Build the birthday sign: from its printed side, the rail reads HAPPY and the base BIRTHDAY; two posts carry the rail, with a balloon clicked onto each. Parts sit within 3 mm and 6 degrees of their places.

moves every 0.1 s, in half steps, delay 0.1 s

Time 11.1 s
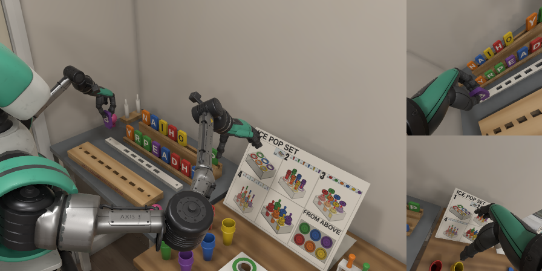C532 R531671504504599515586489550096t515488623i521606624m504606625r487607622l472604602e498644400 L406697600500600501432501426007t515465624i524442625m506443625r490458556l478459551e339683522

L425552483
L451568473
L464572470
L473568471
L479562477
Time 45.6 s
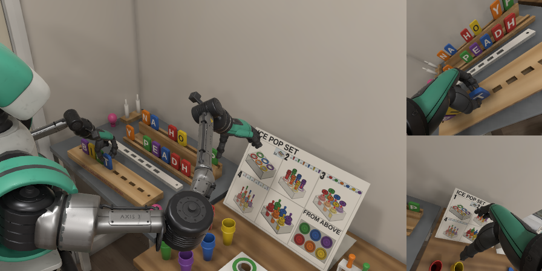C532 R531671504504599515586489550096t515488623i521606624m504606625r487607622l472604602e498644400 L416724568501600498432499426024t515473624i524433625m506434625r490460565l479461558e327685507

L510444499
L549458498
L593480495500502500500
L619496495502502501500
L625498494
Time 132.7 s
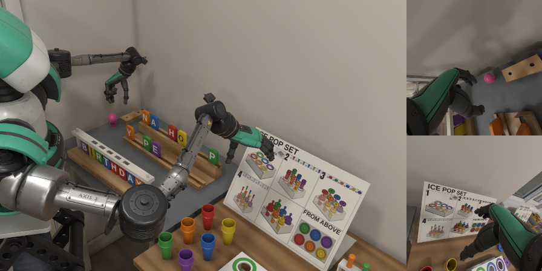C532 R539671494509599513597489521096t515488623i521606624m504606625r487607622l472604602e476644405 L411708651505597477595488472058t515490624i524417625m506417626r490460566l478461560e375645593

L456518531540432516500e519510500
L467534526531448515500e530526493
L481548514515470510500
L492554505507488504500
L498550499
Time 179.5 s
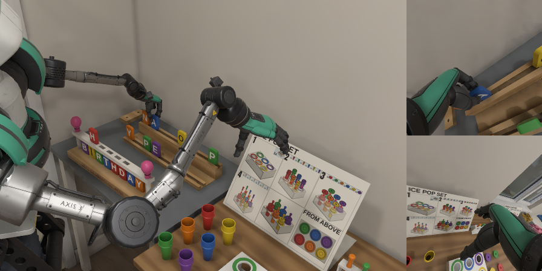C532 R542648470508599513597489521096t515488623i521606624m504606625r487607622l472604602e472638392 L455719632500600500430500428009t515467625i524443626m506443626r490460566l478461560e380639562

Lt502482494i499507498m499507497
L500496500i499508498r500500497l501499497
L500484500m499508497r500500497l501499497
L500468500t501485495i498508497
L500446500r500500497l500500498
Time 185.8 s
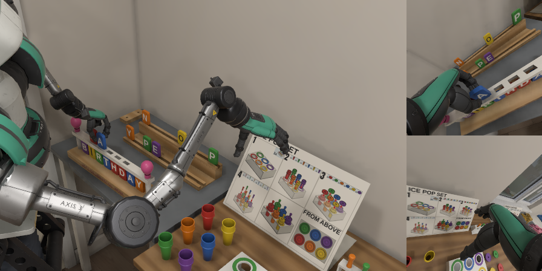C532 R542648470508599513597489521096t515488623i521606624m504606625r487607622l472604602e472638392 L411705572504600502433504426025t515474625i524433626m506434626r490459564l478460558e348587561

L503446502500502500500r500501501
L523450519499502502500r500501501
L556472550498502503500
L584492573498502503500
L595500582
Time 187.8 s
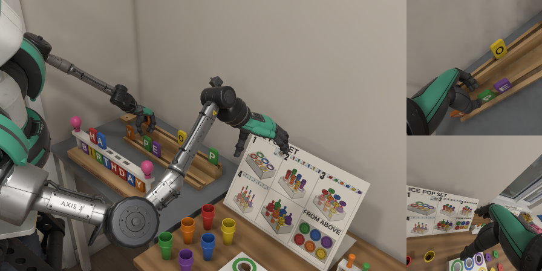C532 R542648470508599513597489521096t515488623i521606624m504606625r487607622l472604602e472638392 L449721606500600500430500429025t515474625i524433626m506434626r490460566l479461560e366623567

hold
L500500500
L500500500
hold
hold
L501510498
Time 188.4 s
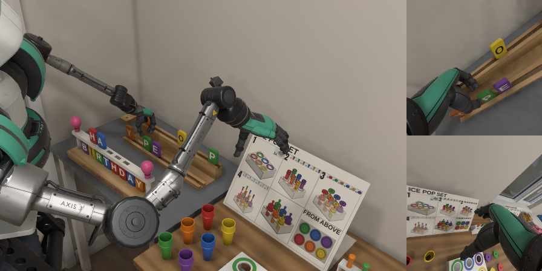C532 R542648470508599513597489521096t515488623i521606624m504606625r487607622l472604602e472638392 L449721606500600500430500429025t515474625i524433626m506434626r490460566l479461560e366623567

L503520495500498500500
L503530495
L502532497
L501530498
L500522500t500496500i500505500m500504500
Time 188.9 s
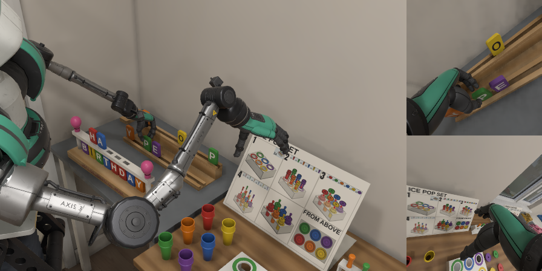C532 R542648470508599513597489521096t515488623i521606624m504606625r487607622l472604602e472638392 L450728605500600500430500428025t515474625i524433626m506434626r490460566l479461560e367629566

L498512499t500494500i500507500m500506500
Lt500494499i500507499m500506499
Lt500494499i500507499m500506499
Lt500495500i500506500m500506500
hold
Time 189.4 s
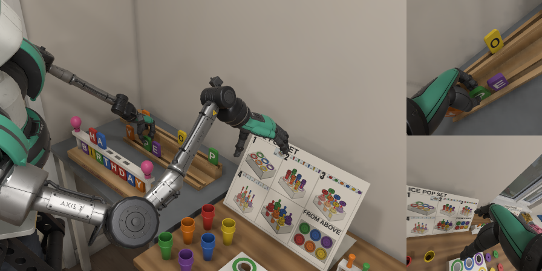C532 R542648470508599513597489521096t515488623i521606624m504606625r487607622l472604602e472638392 L449729605500600500430500428010t515467624i524442626m506442626r490460566l479461560e368631565

L500500500t500498499i500501499m500501499
Lt501492497i499503498m500502498r500500498l500499498
Lt502486494i499505497m500505496r500500497l501500497
Lt502485495i498507498m500506497l501500497
L500496500i498508498m500507497r500500497l501499497
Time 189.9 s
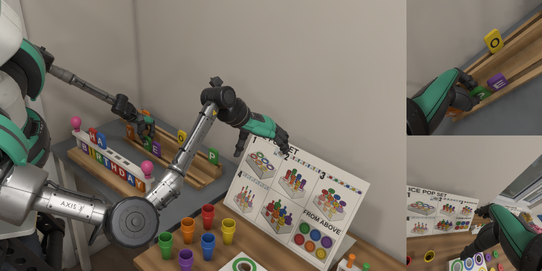C532 R542648470508599513597489521096t515488623i521606624m504606625r487607622l472604602e472638392 L449730605500600500430500428007t515465623i524442625m506442625r490460563l479461557e368631565

L500484500i498508497r500500497l501500497
L500466500i499508497l500500498
L502438501m499507497r500500497l500500498
L500414500500498500500
L500392500r500499497l500499498
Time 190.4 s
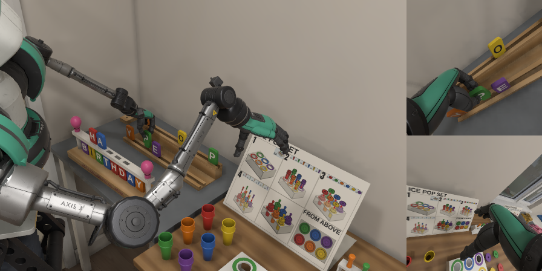C532 R542648470508599513597489521096t515488623i521606624m504606625r487607622l472604602e472638392 L450718605500600500431500428007t515465624i524443625m506443625r490460559l479460554e366621568

L498382496
L487392475500500500500
L471418446r499499499l500499499
L451456417500498500500
L440482398
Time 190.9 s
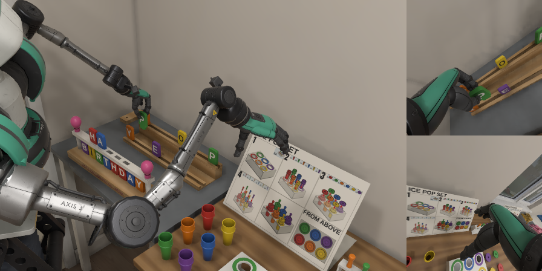C532 R542648470508599513597489521096t515488623i521606624m504606625r487607622l472604602e472638392 L446697598500600501431501428007t515465624i524443625m506443625r490459557l478459552e364598568

L435498390498498499500r500499499l500499499
L434500392498498499500
L435502402
L433504415500498500500
L438510434500498500500
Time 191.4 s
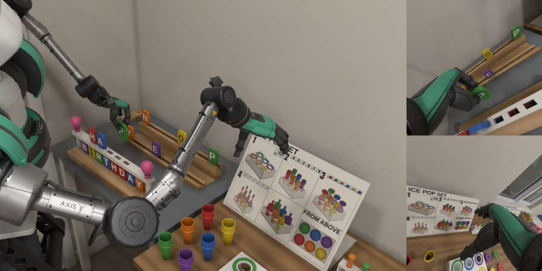C532 R542648470508599513597489521096t515488623i521606624m504606625r487607622l472604602e472638392 L428696570501600502433502426007t515465624i524443625m506443625r490458556l478458551e358583563

L445514453
L466520476
L485522490
hold
hold
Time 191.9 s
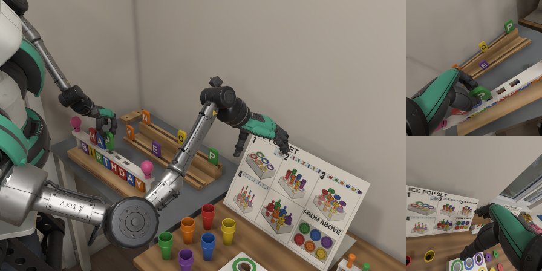C532 R542648470508599513597489521096t515488623i521606624m504606625r487607622l472604602e472638392 L420700564501600502433502426007t515465624i524443625m506443625r490458556l478458551e356584563

L500500500
hold
hold
L497504501498498499500
L496510500497498498500
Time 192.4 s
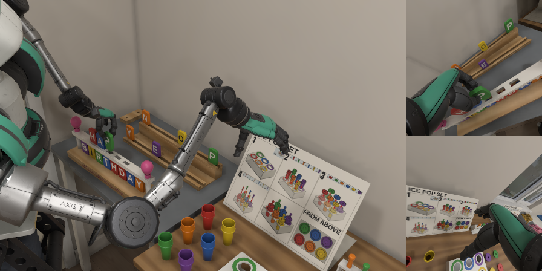C532 R542648470508599513597489521096t515488623i521606624m504606625r487607622l472604602e472638392 L420700564501600501433502426007t515465624i524443625m506443625r490458556l478458551e356584563

L496512500
L499508502
L501506503
L502508501
L500510500
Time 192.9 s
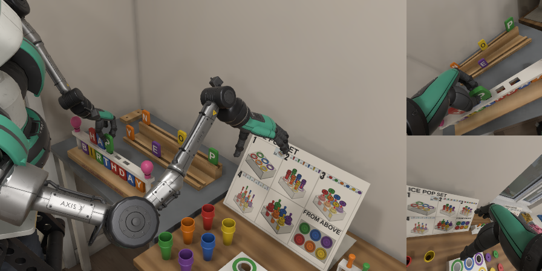C532 R542648470508599513597489521096t515488623i521606624m504606625r487607622l472604602e472638392 L420703564502600500434501425007t515465624i524443625m506443625r490458556l478458551e357587564

L498510499
L498506499
L500504500
L500502500
hold
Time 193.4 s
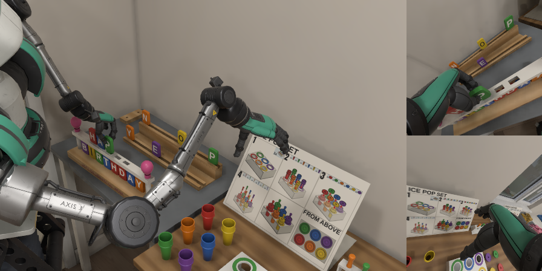C532 R542648470508599513597489521096t515488623i521606624m504606625r487607622l472604602e472638392 L420705564502600500434501425007t515465624i524443625m506443625r490458556l478458551e357588565

hold
L500506500
L500512500t501489497i499505498m500505498r500499500
Lt500496499i500502499m500502499
Lt500501500i500499500m500499500r500501500
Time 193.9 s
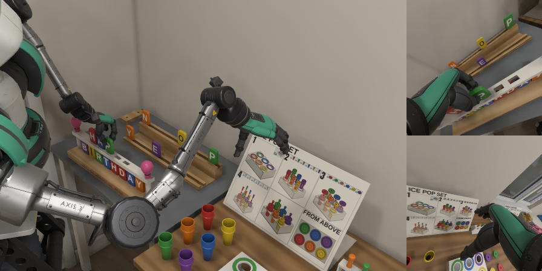C532 R542648470508599513597489521096t515488623i521606624m504606625r487607622l472604602e472638392 L420707564502600500434501425008t515466624i524443625m506443625r490457556l478458551e357590565

L500500500t500501500i500499500m500499500r500501500
Lt500502500i500498500m500498500
Lt500502500i500498500m500498500
Lt500506500i500493500m500493500r500500501l500501501
Li500493500m500493500r500502503
Lr500501506l501502505
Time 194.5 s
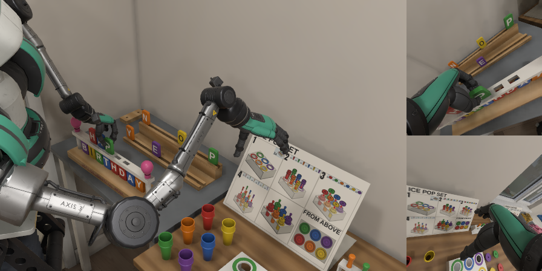C532 R542648470508599513597489521096t515488623i521606624m504606625r487607622l472604602e472638392 L420707564502600500434501425015t515469624i524439625m506439625r490458556l478458551e357590565

Lt500501500l501501503
L500496500r500500503l501501506
L500484500r500500502
L500468500r500500502l500501504
L506452499r500500502
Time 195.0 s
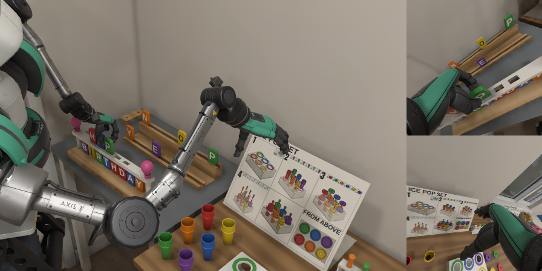C532 R542648470508599513597489521096t515488623i521606624m504606625r487607622l472604602e472638392 L420705564502600500434501425024t515473624i524434625m506433625r490460563l479461558e357587564

L516446501r500500502
L556462502500502500500r500500502
L598484506
L623498507499502502500
L627500510
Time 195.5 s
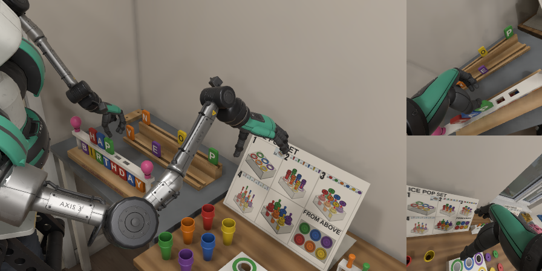C532 R542648469509599514597489521096t515488623i521606624m504606625r487607622l472604602e472638392 L433696565502600500433502426024t515473624i524434625m506433625r490460566l478461560e359591566

L626500507500502500500
L624500506
L623498505502502501500
L624498506502502501500
L626500507
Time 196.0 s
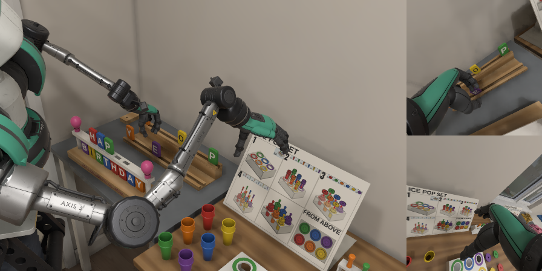C532 R542648470509599513597489521096t515488623i521606624m504606625r487607622l472604602e472638392 L465696567500600499432500427024t515473624i524434625m506433625r490460566l478461560e371623568

L626502507501502498500
L626500507503502499500
L626500507503502499500
L627500505503502499500
L623502505
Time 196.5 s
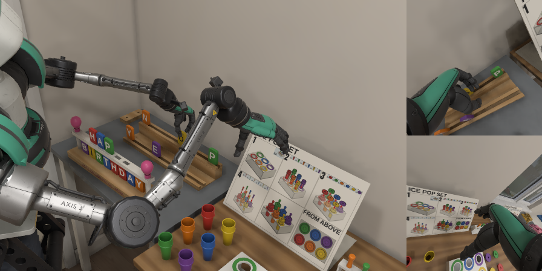C532 R542648470508599513597489521096t515488623i521606624m504606625r487607622l472604602e472638392 L493696568500600499431499428024t515473624i524434625m506433625r490460566l478461560e391640561

L604516504504502498500
L579536506e579502453
L544552505
L518554505504500498500
L500552504
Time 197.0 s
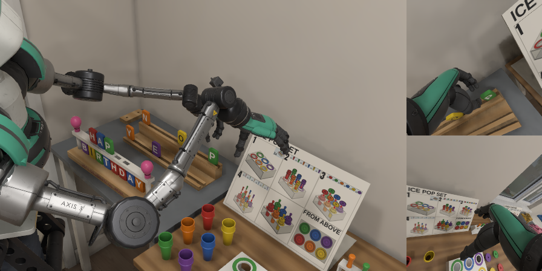C532 R543648470508599513597489521096t515488623i521606624m504606625r487607622l472604602e472638392 L517704569499600499430499429024t515473624i524434625m506433625r490460566l478461560e415645547

L498540503
L499522502
hold
L500500500
hold
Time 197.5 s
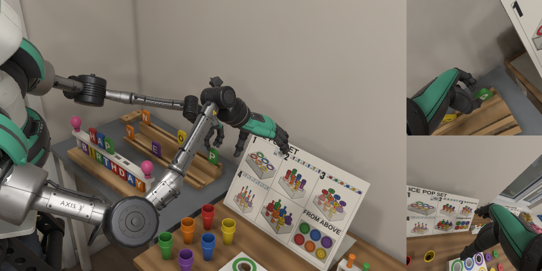C532 R542648470508599513597489521096t515488623i521606624m504606625r487607622l472604602e472638392 L517711570500600500430500429024t515473624i524434625m506433625r490460566l478461560e416646545

hold
L501508506
L502520508500498500500
L502528508
L502530504500498500500
L501528503
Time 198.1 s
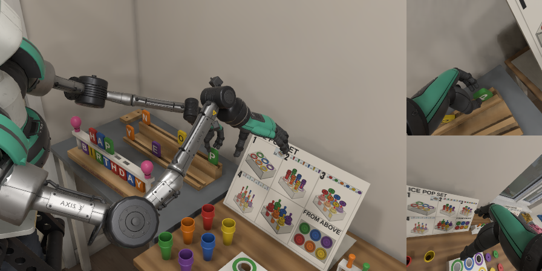C532 R542648470508599513597489521096t515488623i521606624m504606625r487607622l472604602e472638392 L517715571500600500430500428024t515473624i524434625m506433625r490460566l478461560e418647543

L500522500
L499512502
hold
hold
Lt500498500i500502500m500502500
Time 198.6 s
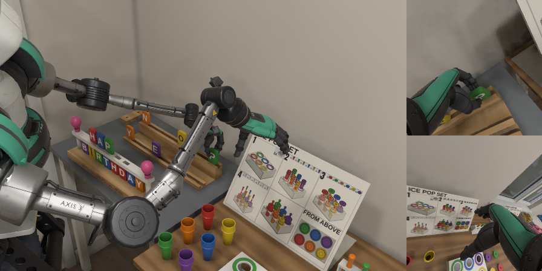C532 R542648470508599513597489521096t515488623i521606624m504606625r487607622l472604602e472638392 L517719571500600500431500428024t515473624i524434625m506433625r490460566l478461560e419648541

Lt500496500i500505500m500505500
hold
L498500499t500496500i500505500m500505500
Lt500497500i500505500m500505500
Lt500497500i500505500m500505500
Lt500496500i500505500m500505500
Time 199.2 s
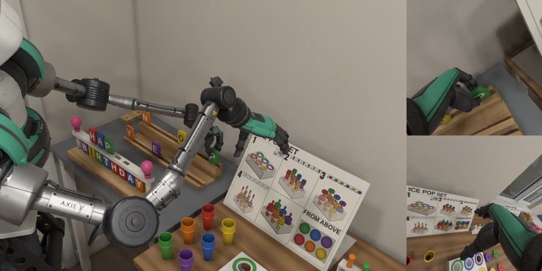C532 R542648470508599513597489521096t515488623i521606624m504606625r487607622l472604602e472638392 L517719571500600500431500428011t515468624i524441625m506441625r490460566l478461560e419648541

Lt500501500i500505500m500505500
Lt500497499i499502499m500501499
Lt501490497i498503498m500503498r500500498l501499498
Lt502482495i498504498m499504497r500500497
Lt502484495i499506498m499506497l501500497
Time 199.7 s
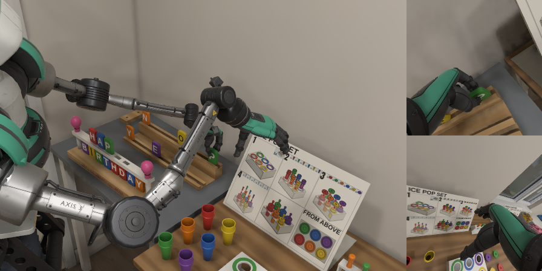C532 R542648470508599513597489521096t515488623i521606624m504606625r487607622l472604602e472638392 L517719571500600500431500428008t515467624i523443625m507443625r490460565l479461559e419648541

L500496500i499508497m499507497r500500497l500500497
L500484500i499509497m500508497r500500497
L500468500r500500497l500500498
L500444500r500500497l501499498
L499424502
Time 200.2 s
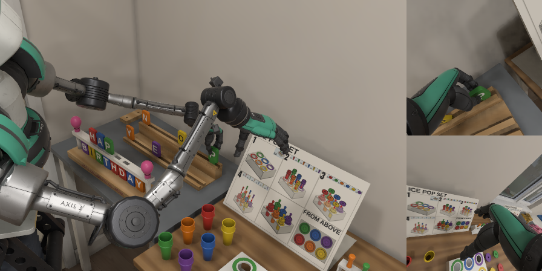C532 R542648470508599513597489521096t515488623i521606624m504606625r487607622l472604602e472638392 L517715571500600500431500428007t515466624i524444625m507444625r490460560l479460555e417647544

L488406500t501485495r500499497l500499498
L472404499500498500500e461476546
L435434494e430482555
L402470490500498500500r499499499l500499498e404486558
L382496489
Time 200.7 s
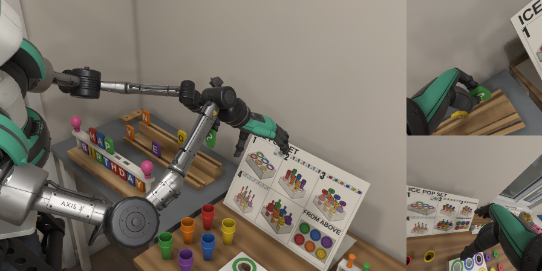C532 R543648470508599514597489521096t515488623i521606624m504606625r487607622l472604602e472638392 L509696570501600501431501427007t515466624i524444625m507444625r490459557l479459552e403642556

L379500489
L380500488i498507497r500499499
L380500488499498502500
L382502489
L380502488
